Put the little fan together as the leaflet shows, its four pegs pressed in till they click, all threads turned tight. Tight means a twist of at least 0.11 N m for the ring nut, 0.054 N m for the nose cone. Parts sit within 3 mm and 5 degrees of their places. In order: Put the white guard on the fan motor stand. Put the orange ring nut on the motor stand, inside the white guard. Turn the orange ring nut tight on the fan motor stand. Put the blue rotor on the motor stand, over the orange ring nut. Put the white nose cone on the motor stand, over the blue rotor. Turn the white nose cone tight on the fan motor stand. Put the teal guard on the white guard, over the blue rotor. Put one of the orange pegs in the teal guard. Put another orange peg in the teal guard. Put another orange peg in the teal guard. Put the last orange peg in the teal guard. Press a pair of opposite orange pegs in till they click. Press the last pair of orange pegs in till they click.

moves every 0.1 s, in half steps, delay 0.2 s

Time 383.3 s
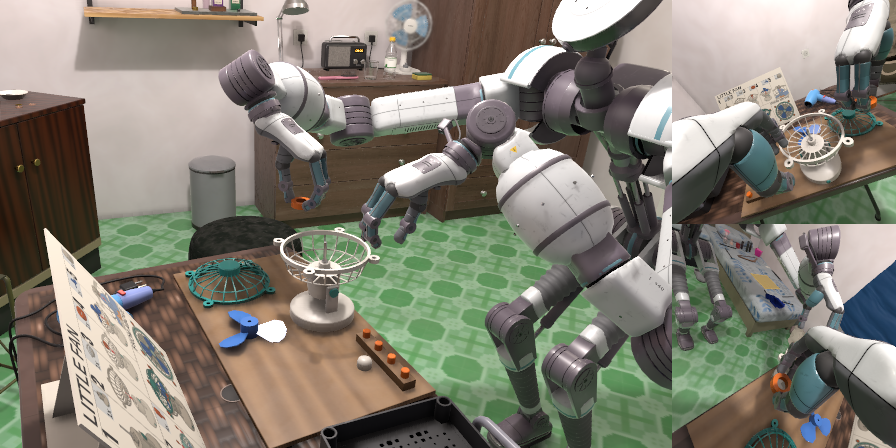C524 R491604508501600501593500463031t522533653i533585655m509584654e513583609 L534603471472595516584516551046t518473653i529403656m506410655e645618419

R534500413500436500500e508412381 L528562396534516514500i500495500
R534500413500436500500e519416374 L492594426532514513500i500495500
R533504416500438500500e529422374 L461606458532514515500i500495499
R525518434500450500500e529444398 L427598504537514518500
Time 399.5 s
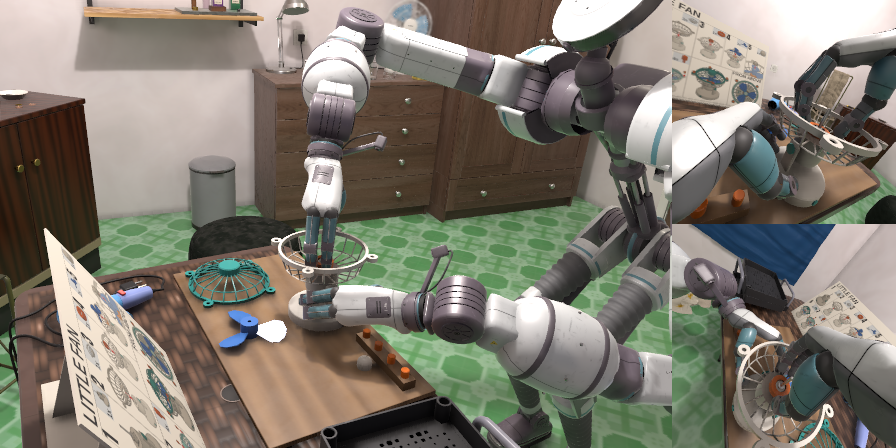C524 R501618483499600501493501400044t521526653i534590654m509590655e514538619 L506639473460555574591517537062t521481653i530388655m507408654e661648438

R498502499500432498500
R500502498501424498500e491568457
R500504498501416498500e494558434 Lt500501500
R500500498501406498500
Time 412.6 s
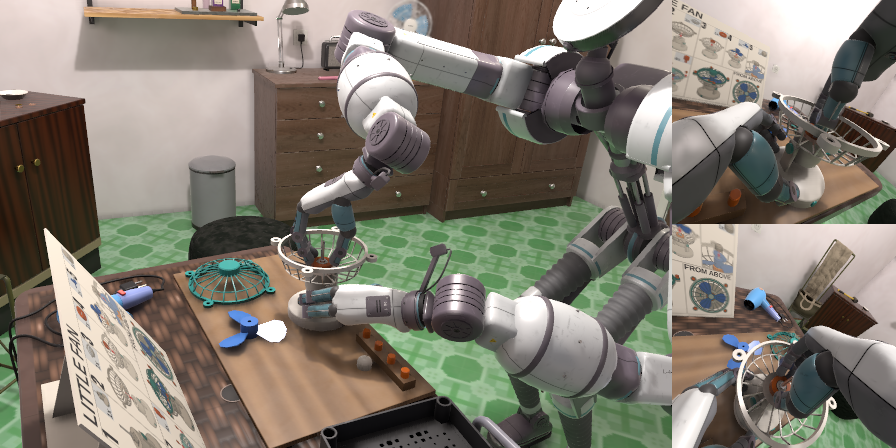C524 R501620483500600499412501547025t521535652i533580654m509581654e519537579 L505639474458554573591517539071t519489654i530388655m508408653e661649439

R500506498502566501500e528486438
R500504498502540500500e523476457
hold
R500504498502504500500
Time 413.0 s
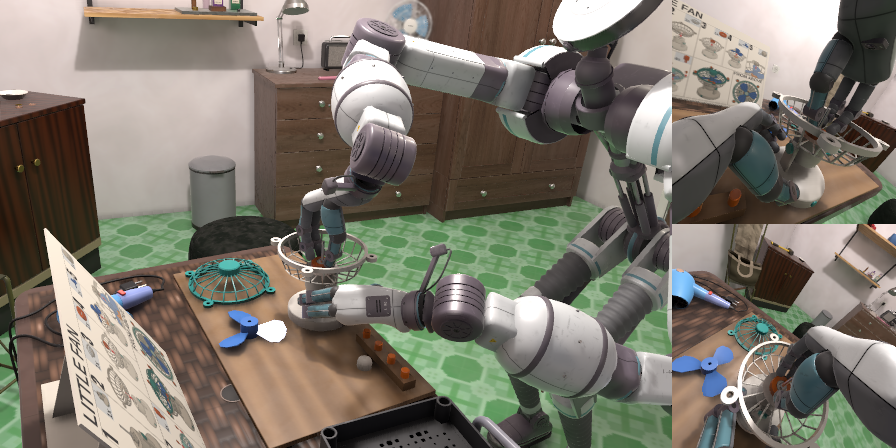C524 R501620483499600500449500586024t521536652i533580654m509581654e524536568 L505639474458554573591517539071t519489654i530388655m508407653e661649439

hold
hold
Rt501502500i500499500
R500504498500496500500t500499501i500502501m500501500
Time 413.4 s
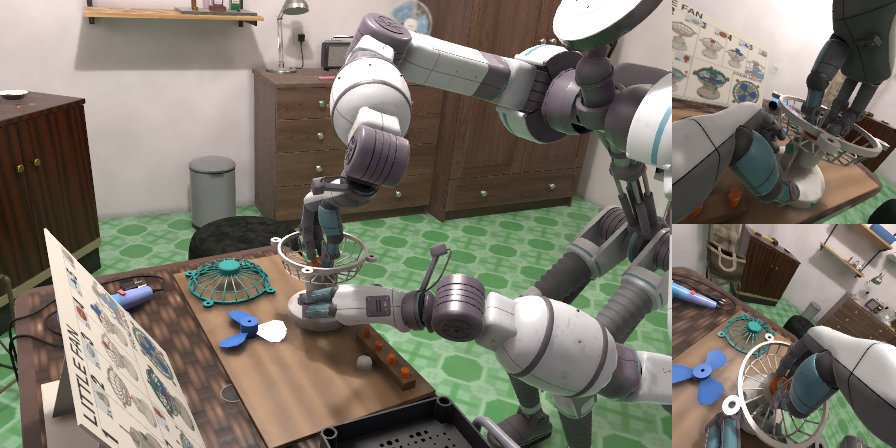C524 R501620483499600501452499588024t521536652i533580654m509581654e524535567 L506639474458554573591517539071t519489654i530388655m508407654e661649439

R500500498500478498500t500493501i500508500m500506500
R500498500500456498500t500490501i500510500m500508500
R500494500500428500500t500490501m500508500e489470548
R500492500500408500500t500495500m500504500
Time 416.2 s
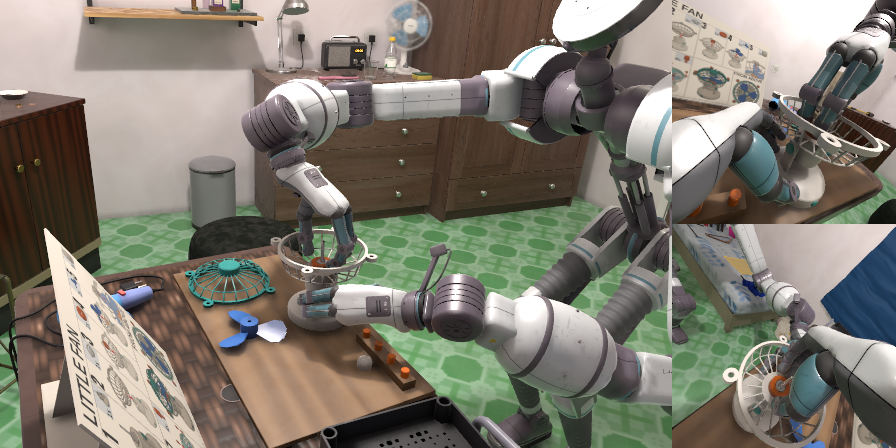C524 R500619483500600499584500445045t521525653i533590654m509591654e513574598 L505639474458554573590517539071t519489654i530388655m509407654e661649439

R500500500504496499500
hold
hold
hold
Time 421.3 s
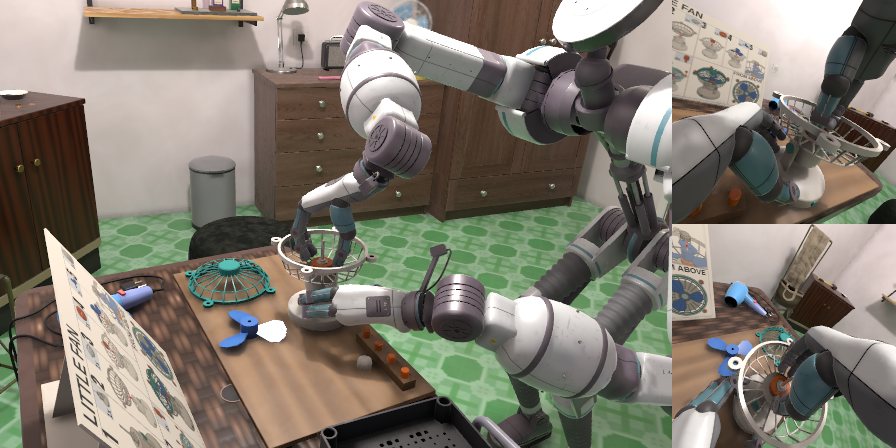C524 R501620483499600502407499538043t521526653i533589655m509589655e520529583 L506639474458554573591517539072t519489654i530388655m508406654e661650439

R500510502
R498510500
R498508499
R498506499
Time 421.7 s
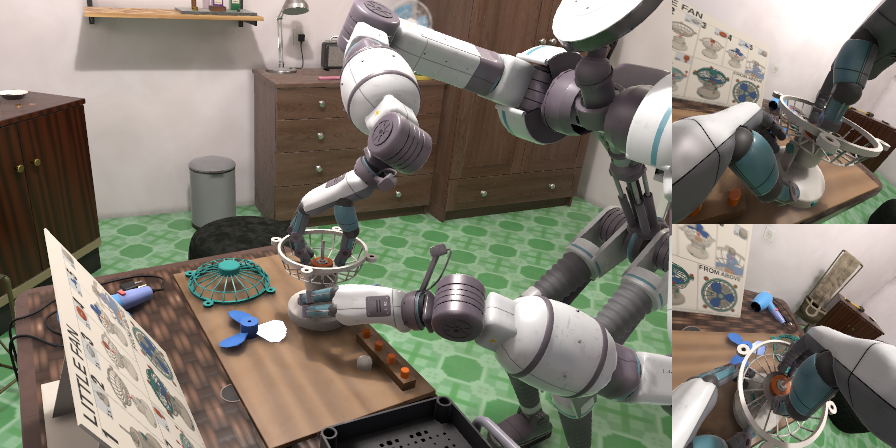C524 R501620483500600501403500523043t521526653i533589655m509589655e519529586 L505639474458554573591517539072t519489654i530388655m508406654e661649439

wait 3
Rt500501500
hold
hold
Rt500502500i500499500m500499500
R502504500t500505500i500496500m500495500
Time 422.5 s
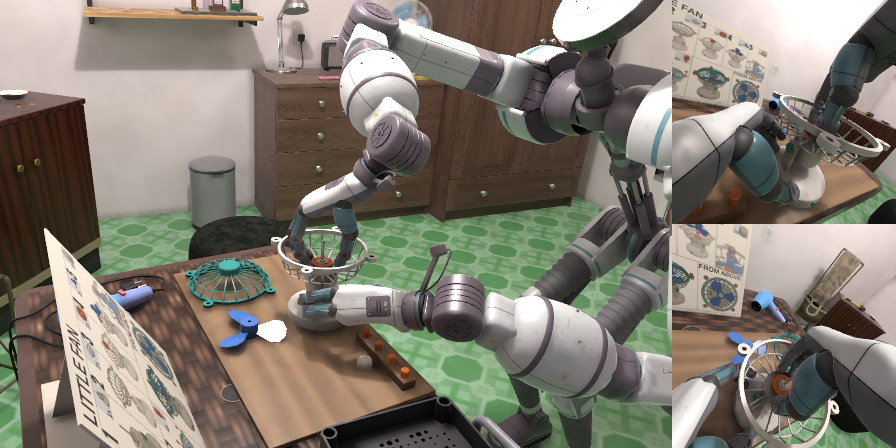C524 R501621483500600500403500523042t521527653i533589655m509589655e519530586 L506639474458554573591517539072t519489654i530388655m508406654e661649439

R504504499t500506500i500494500m500494500
R504504499t500505500i500494500m500494500
Rt500505500i500499500m500499500
R502504500502502500500t501513497i499493498m500492497
R502504500502504500500t503527492i498485496m500485494
R500506500500514500500t504538485i498479493m499479491e504498484
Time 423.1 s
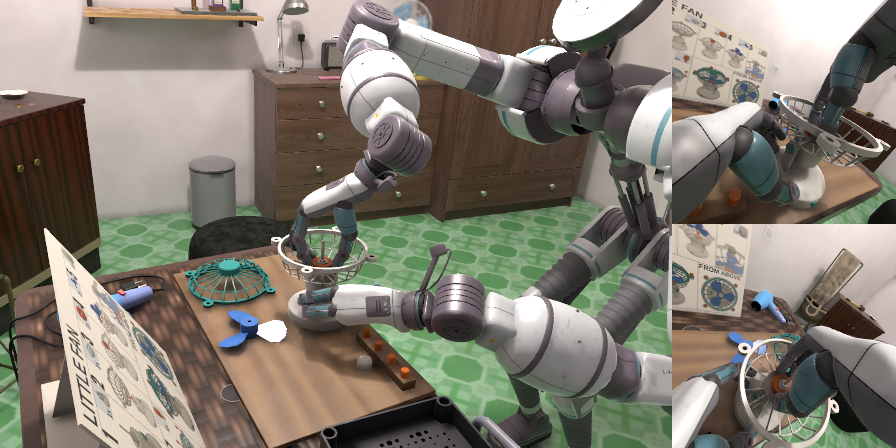C524 R501621483500600501403500523034t521532654i534586655m509586656e519530585 L505639474458554573591517539072t519489654i530388655m508407654e661649439

R500504500500524500500t504536486
R500504500500540500500t505537486i497479494m499478492
R502506500500552500500
R502506500500558500500m499478491e511518446
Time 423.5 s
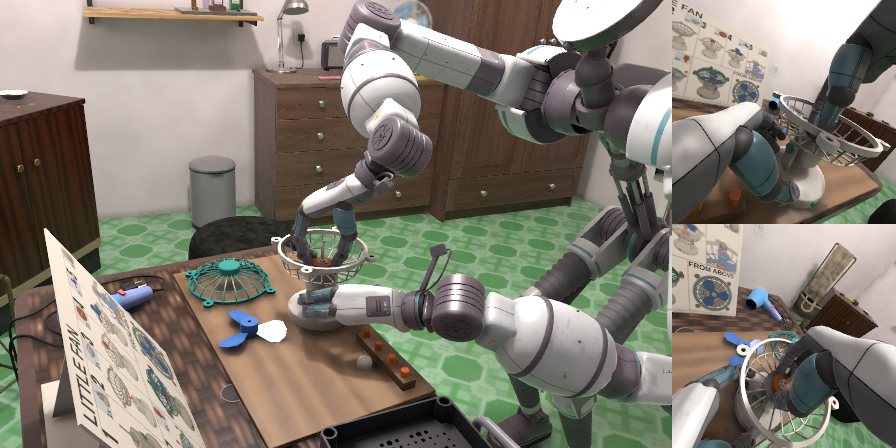C524 R501621483500600501406500535029t521535653i535583654m509585655e520530581 L506639474458554573591517539072t519489654i530388655m508406654e661649439

R502506501502560500500
R504508501502560500500
R504516501502558500500t505528489m498480493
R504516499501548498500t506525491i498489497m498482494e509524461
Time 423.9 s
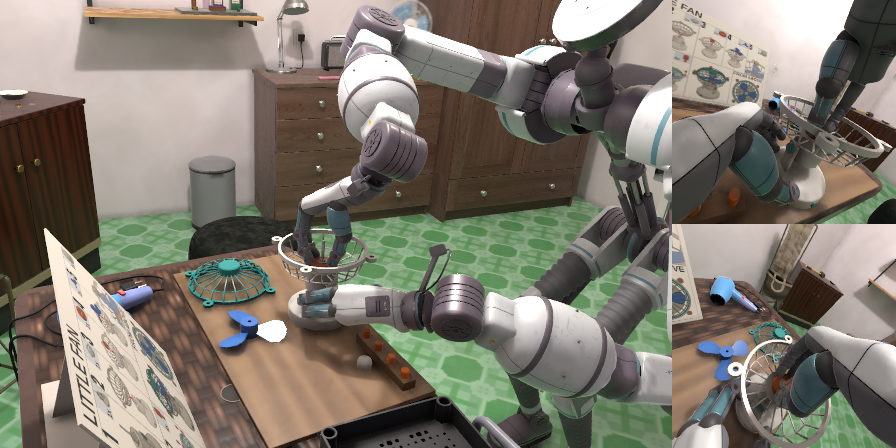C524 R501620483500600500427500568017t519542651i534576653m510583654e522534573 L506639475459554573591517539072t519489654i530388655m508406654e661649439

R506516499501536498500t507520493i498492497m498484494
R508516500501520498500t508514496i499495499m499486496
Rt508508498i499498499m499489497 Lt500501500
Rt507504500i499500500m500491498
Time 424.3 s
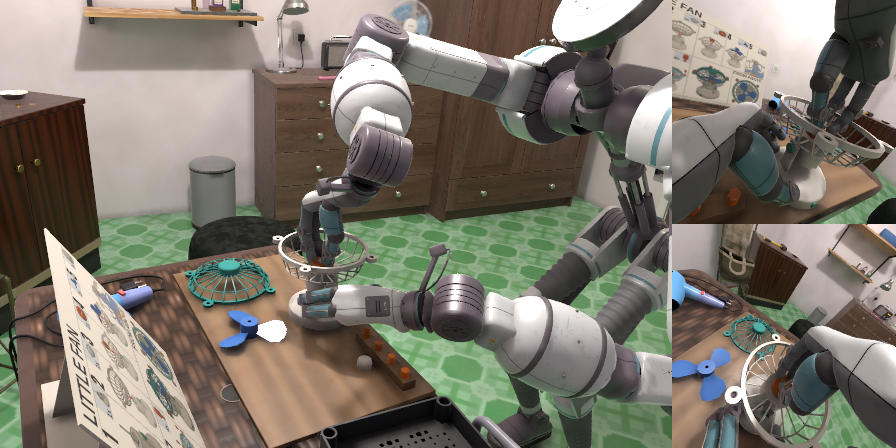C524 R500620483499600501450499587015t515543651i534575653m509583654e524536567 L506640475459554573591517539072t519490653i530388655m508406654e661649439

Rt506501500i499501500m500493498
Rt506500500i499501500 Lm500501500
Rm499494498
Ri499500500 Lm500501500
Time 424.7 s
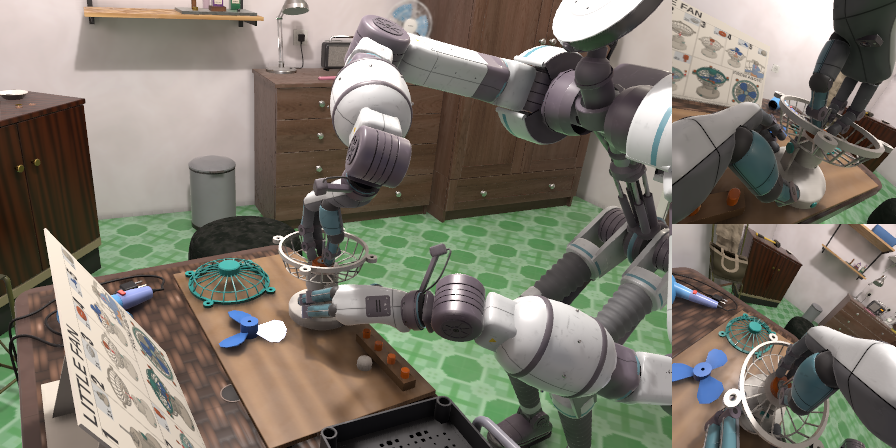C524 R501620483500600501451499587017t518542651i534577653m509583654e524536567 L506640475459555573591517539073t519490653i530388655m508406654e661649439

Rt504495501i500504501m499499499
R503514497500504498500t503485502i500513501m500508500
R503510497t503477502i501519501m500514500 Lm500501500
R501502498t502476503i500518501m500514501 Lm500501500
R500476498500500500500i500511500m500508500 Lm500501500
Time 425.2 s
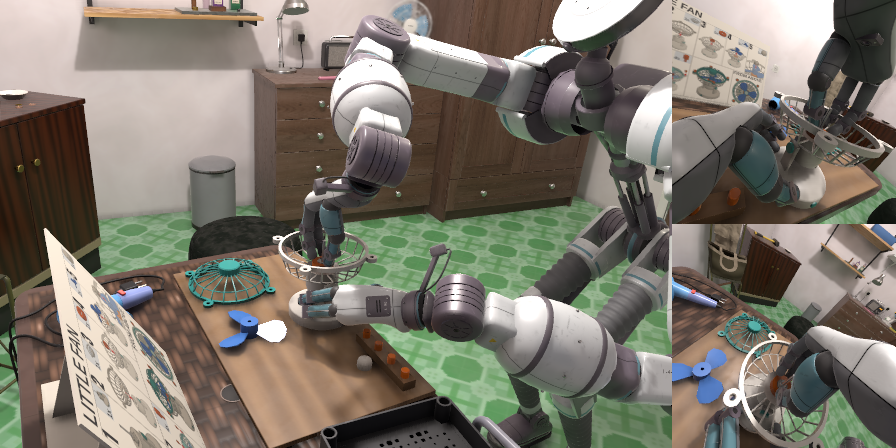C524 R502621483500600501452499588038t521531652i534589654m509590654e524537567 L506640475459554573591517539073t519491653i530388655m509406654e661650439

R500450500t500496500i499503500m500502500e512456497 Lt500501500
R500434500e520434497
R500430500e519438502
R500444500i500499500 Lt500501500
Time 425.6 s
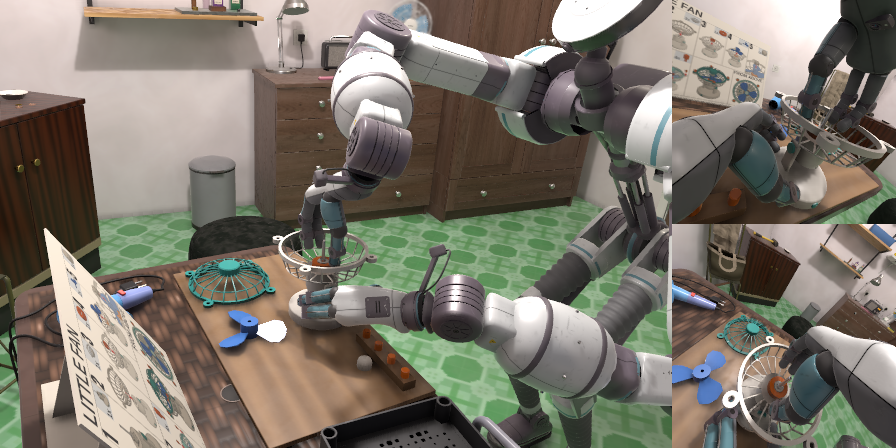C524 R501611483500600501452499588059t522519653i533598654m509597654e526530567 L506640474459554573591516539074t519491654i530388655m509406655e661649439

R500464500
R500484500
R500494500 Lm499500500
Lm500499500
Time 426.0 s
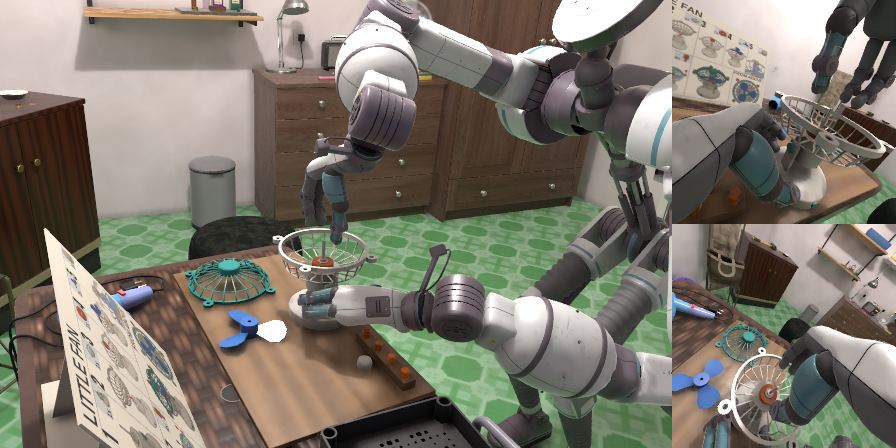C524 R501604483500600501452499588058t522519653i533597654m509597654e527524568 L505640474459554573591516539074t519492654i530388655m509406654e661649439

Lm500500499
Lm500501500
Lm500501500
hold
Lt500501500
hold
Rt500497501i499505501m499494498
Rt500487502i496515502m498475485
Rt500476501i492523501m498461461
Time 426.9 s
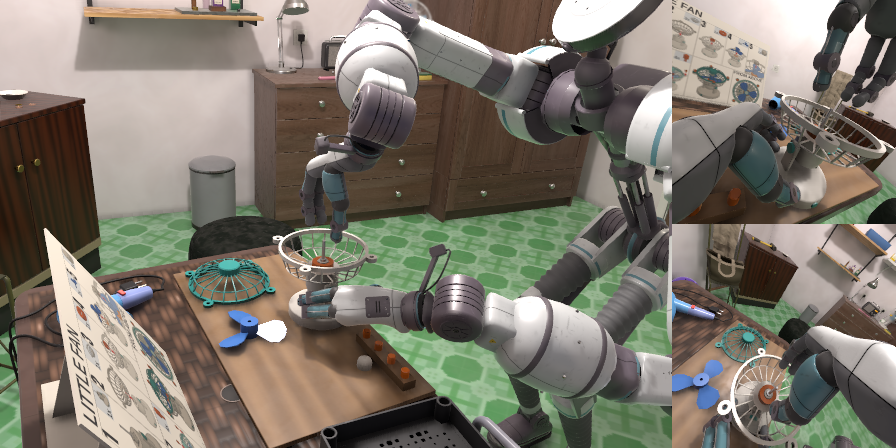C524 R501604483500600501452499588059t522518653i533598655m509596654e527524568 L505640474459554573591516539075t519492654i530388655m509406654e661649439

Rt500473498i491522498m500468450
Rt500481497i492516496m501483462
Rm501496478
Rm501499490
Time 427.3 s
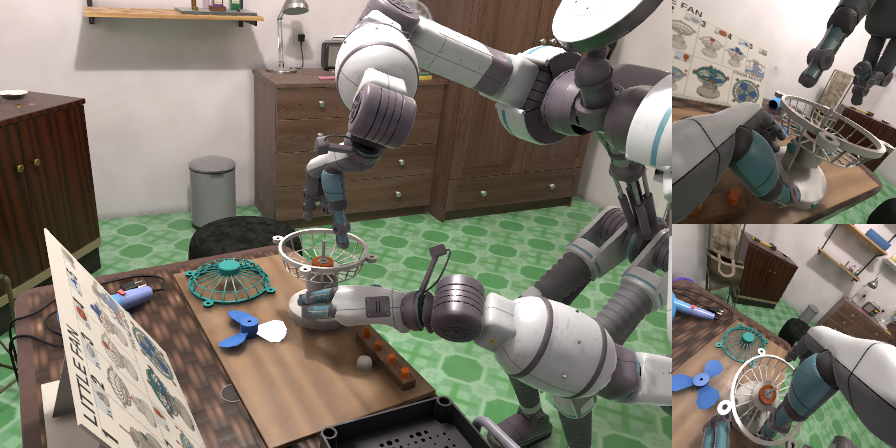C524 R501604483500600501452499588080t521490653i523624655m508555603e527524568 L505640474459554573591516539075t519492654i530388655m509406654e661649439

hold
R498500500500498500500t500506502i500498501 Lt502500500i504501500m500501500
R497500503500492498500t500509502i500494502 L500498500t502496500i504504500m500504500
R491500506497484497500t500512501i500492502 L501496498t501493500i503508500
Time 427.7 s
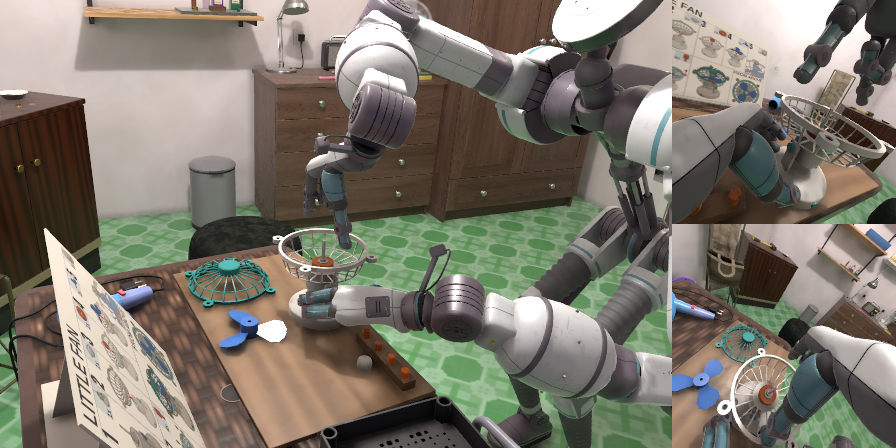C524 R501604483500600501451499587082t522489653i521628653m509554593e527524568 L505640474459554573591516539074t520492654i532389655m509406654e661649439

R482500511494470493500t500511500i500490501 L504492493t501490500i500510500
R473498515489458490500t500509499i500490500e480490562 L507488488t500489500i500511500
R463500517486446487500t500509499i500490499e475494582 L508484484t500503500i500511500
R455502519483440488500t500509500i500490500e473498593 L511484479496502501500i500510500
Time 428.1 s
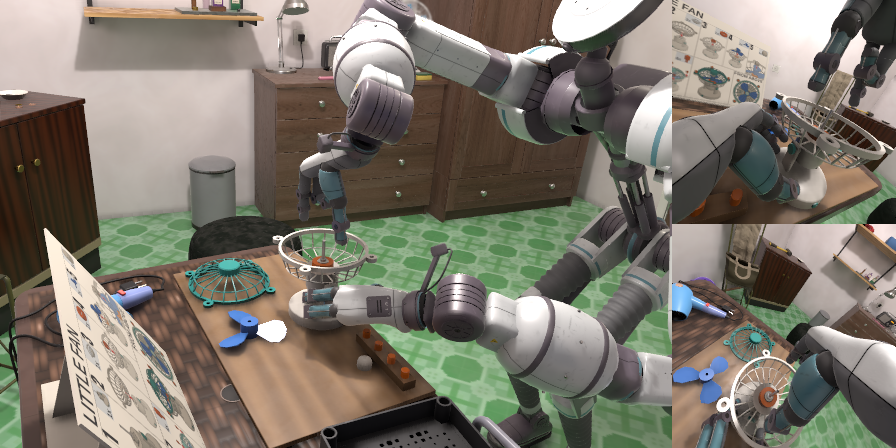C524 R498604484505600498436505577063t522502653i522616655m509554593e525523575 L506638473459554573591516539058t522483654i534399655m509410654e662649438

R446506515481438490500t500510500i500490500 L517482467484508504500t500492499i500502500m500504499
R439508511479438491500t500511500i500490500 L520480456469516508500t500498499i500501500m500500501
R429512505477438491500t499500500i500499500 L519480452457524510500t500495500i500502500m500499501
R418516500473438492500t500506500i500494500m500500498e475548582 L516486457449530508500t500497500
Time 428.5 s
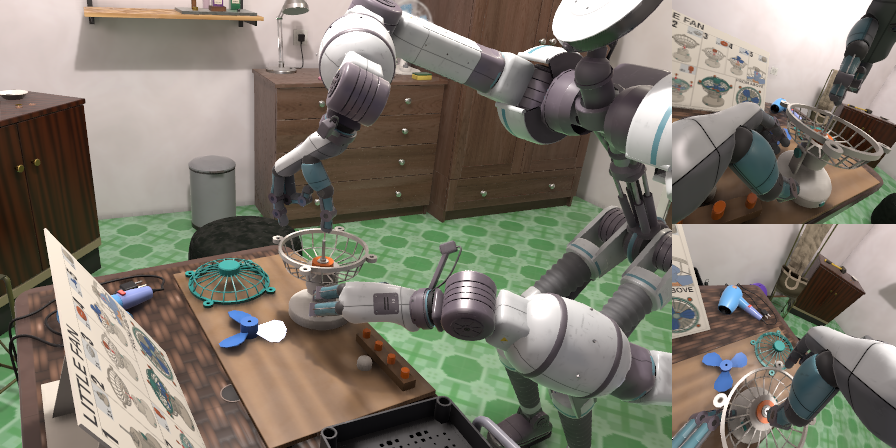C524 R488605487516598491411518542044t522514653i522603655m509554593e519525594 L510635467461561569592523532051t521480653i534406655m509412654e664644433

R403522489472440495500t500499500i500498500m499500500e477562565 L515486459446536507500t500494500m500499500
R392528479470440495500t500504500i500495500m500500501e479572542 L513486462448540505500t500494500i500501500e488460474
R402544470468442497500t500506500i500493500m500500499e481584525 L514490464451542502500t500493499i500504499m500503498e470452468
R423556463467442498500t501516498i502485498m500500496e482596513 L513502468452542499500t501486498i499508499m500508498
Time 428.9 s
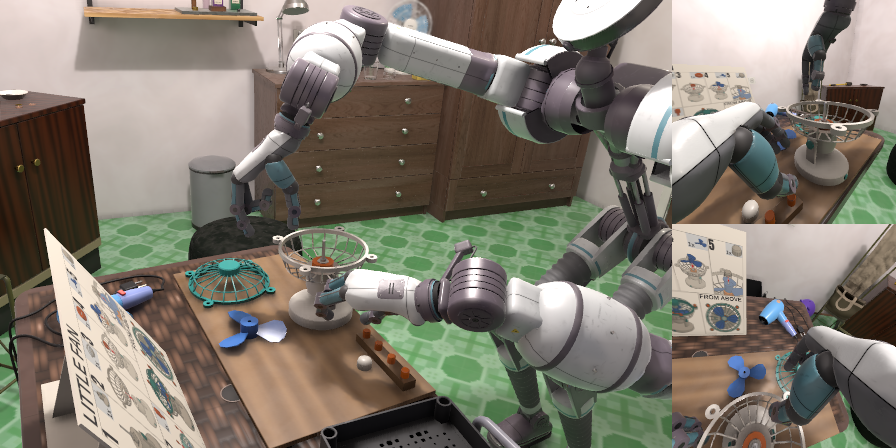C524 R471608484527595483404527497040t521516653i522599655m508554593e514537606 L514632457471581550594535499046t521476653i534409655m509410655e662633425

R451564460465444500500t500501500i499500500m500500501e486604512 L513504468452544497500t500500501i500499500m500499500
R475570459463444501500i499505500m500500502e491608506 L515512476453546495500t500504501
R500578457462446503500e497616505 L513516478456546490500
R515582453460448504500t500496500e501624496 L511520479460546487500
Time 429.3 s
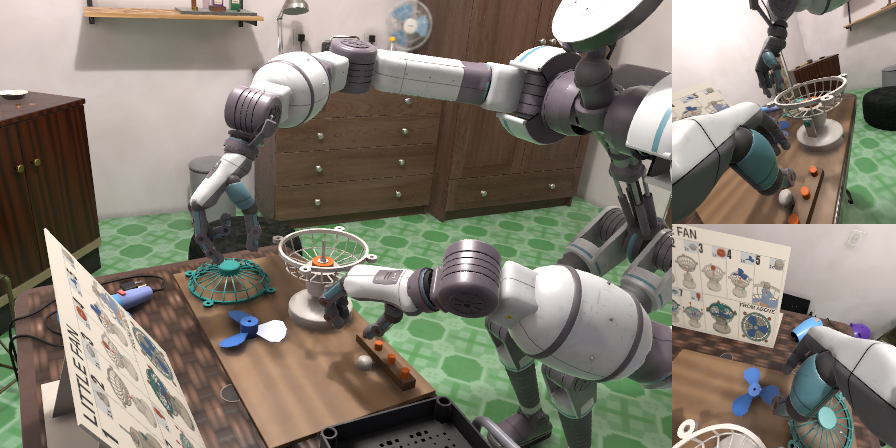C524 R460620476537590476415523453032t522522653i521595655m508554593e512556606 L517634450484595527588527460040t522472653i533411654m509411654e655623419

R524578457464454503500i500501500e508618490 L510520481464542488500
R528568464469462501500t500499500e511604485 L509518485472534488500
R522546474478474501500e514576488 L506512490481524490500
R517530484484484500500e511550493 L505506495488514493500
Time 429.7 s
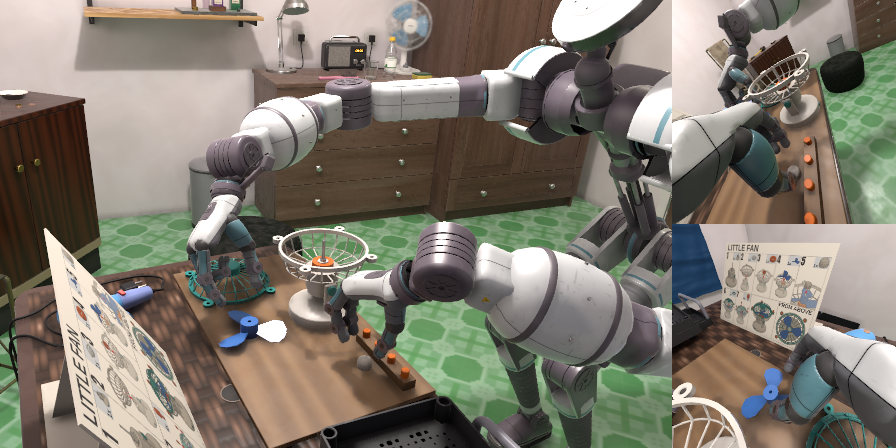C524 R465636467545584469437505422037t522518653i521597654m508554593e513579604 L520639445497600504571505430044t521474653i534410654m509410654e646616418

R508512492e505524497 L503502495493506496500
hold
hold
R500502500
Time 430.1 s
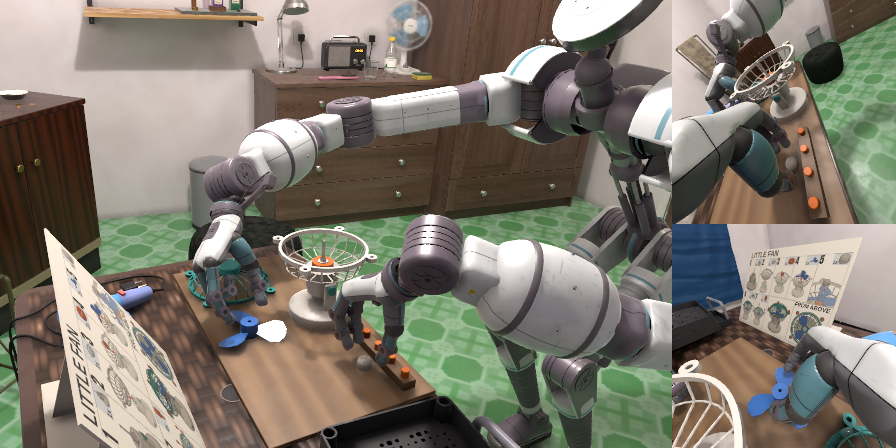C524 R467638465547582467441501419037t521518653i521597654m508554593e514585603 L520640444500600500568500427044t521474653i534410654m509410654e643614418

hold
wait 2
R502508500t500504500i500497500 L500508502t500495500i500503500m500503500
R504516499500498502500t500505500i500495500 L499516502t500494500i500504500m500505500
R508526498t500505500 L499526502t500494500i500504500
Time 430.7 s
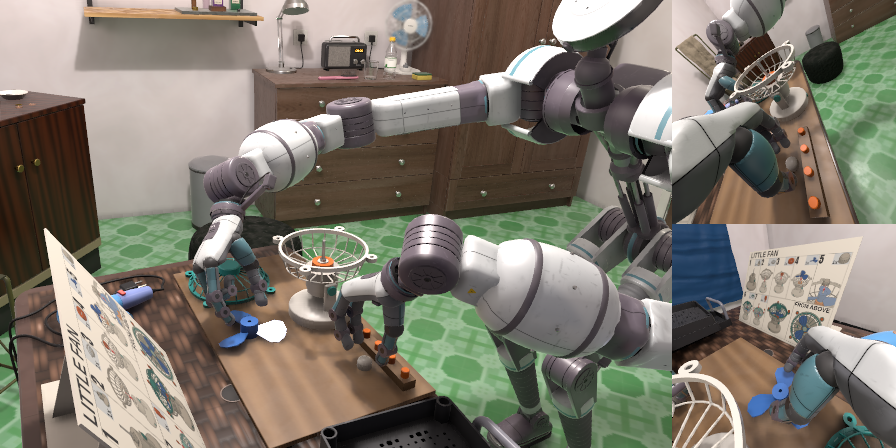C524 R467639465547582467441501419036t521519653i521597654m508554593e514586603 L520640445500600500568500427043t522473653i534410654m509410654e643614418

R507528496t500504500i501495500 L499530502i500504500m500505500
R507524496t500504500i501495500 L500528502t500498499i500501500m500501500
R503514497 L500518500t500491498i500504499m500504499
R502506500i500498500 L500508500t499500500i500502500m500501500
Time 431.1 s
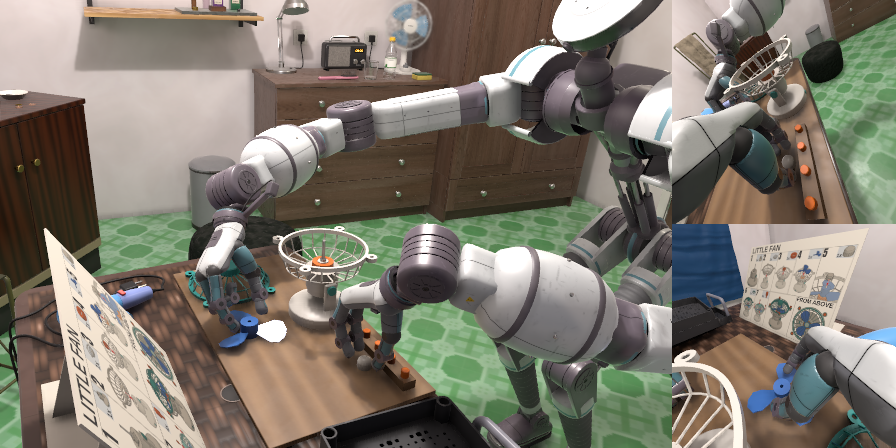C524 R468644465547582467441501419028t521524653i522591655m508554593e515589602 L520645445500600500568500427032t522468653i534415654m509416654e644616419

Rt501509499i501491499m500500497 L500504500t500494499i500503500m500503499
Rt500501500i500499500m500501500 Lt501487497i499507499m500507498
Rt500507499i500493499m500500499 Lt502483495i499508498m500509497
Rt499497501i499504501m500500502 Lt500508502i500499501m500497502
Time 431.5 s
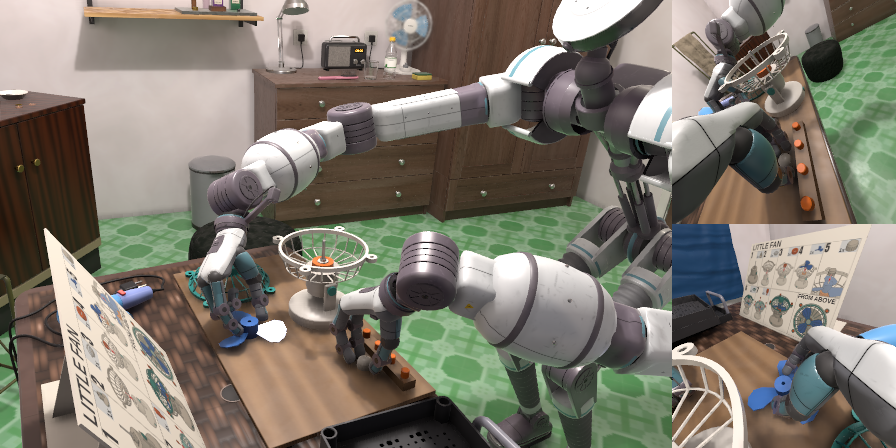C524 R469645465546582467441501419019t522530653i523585654m508554591e515589602 L520646445500600500568500427024t522463652i534417654m509418653e644617419

Lt499513503m500495502
L501502498500500500500t499514503i500497501m500494502
Rt500501500i500499500 Lt499504501i501499500m500499500
Rt500506500i500495500 Lt500496500i500504500m500505500
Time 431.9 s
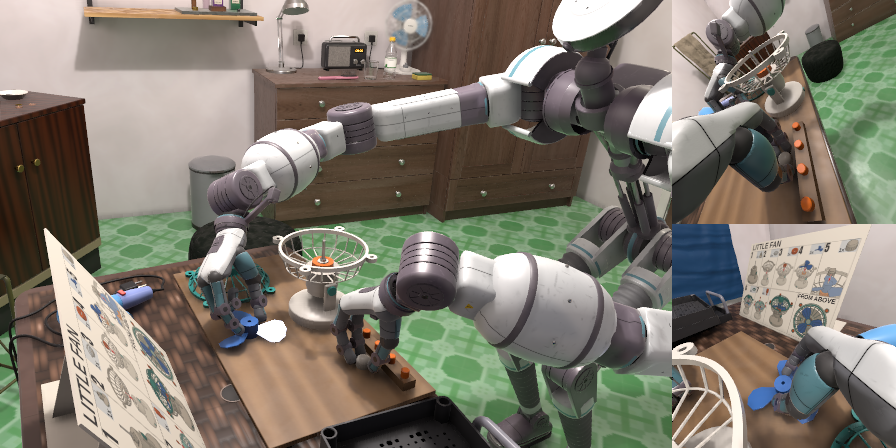C524 R469645465546582467441501419022t521529654i522587655m509554593e515589602 L520646445500600500568500427026t522465653i533418655m509417655e644617419

R500502498500502500500t500507500i501494500 L500506498500502500500t500494500
Rt500506500i501494500 Li500505500m500505500
Rt500505500i501494500 Lt499497499i500501499m500501499
Rt500501499i500498499 Lt500493498i500503499m500503499
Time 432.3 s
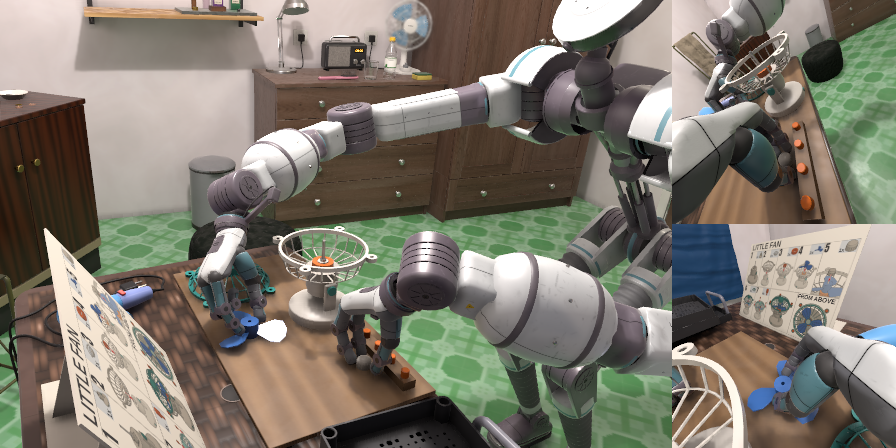C524 R469645464546582467441501419014t521534654i523582655m508554593e515589602 L521646445500600500568500426022t522464654i533422655m509421655e644617419

Rt500505498i500495498m500500498 Lt500492498i500503499
Rt501507498i501494498m500499496
L499506502
R498496500m500500496 L499500502
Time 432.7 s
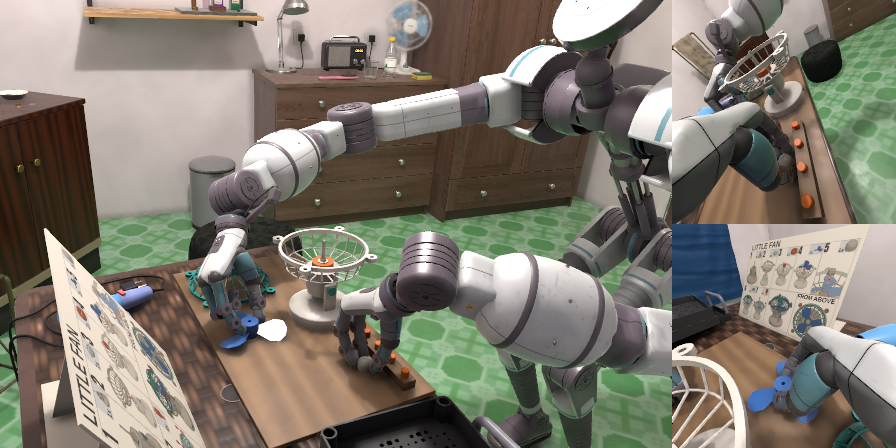C524 R469645465546582467441501419012t521535653i523581655m509554591e515589602 L521646445500600500567500426018t522463653i534424654m509424654e644617419

R498488500m500500496 L499490502
R496470501500502502500m500500496 L502472500502490500500m500502499
R494450499502506501500m500500496e492460508 L507448496500476500500i499502500
R488424501503516503500e488436517 L513432493500458502500
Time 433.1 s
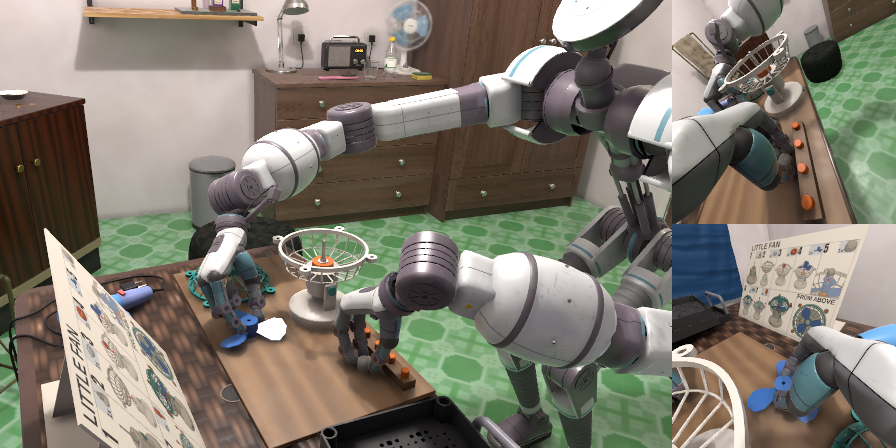C524 R468644465546582467441501420012t521535653i524581655m509554587e514588603 L520645445500600500568500426017t522461653i534424654m509423654e644616419

R484402502505528503500m500500497e486414526 L518426491500442502500
R488382503505536505500e488394534 L520424491500432502500
R497374505505540505500m500501498e492382535 L521422493500428500500
R517382512503540503500e498390544 L519422493500432500500
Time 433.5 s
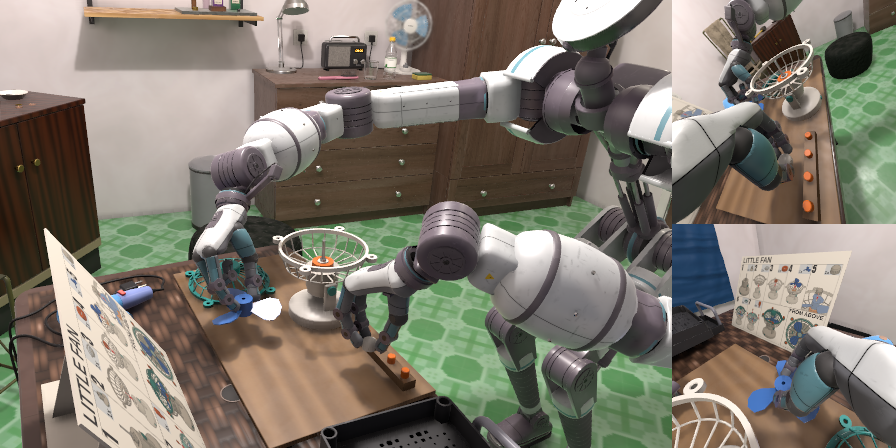C524 R465628465540584463430501429012t521535653i524581655m509554583e512571608 L523632443500600500588500452017t522461653i533424655m509423654e651612414

R541406523500540502500e501436553 L518428498500440500500
R559428531500540502500e502482559 L516432498500444500500
R581454544498542500500e504496565 L514434499500446500500
R600476556498544499500e506494566 L513434495500450500500
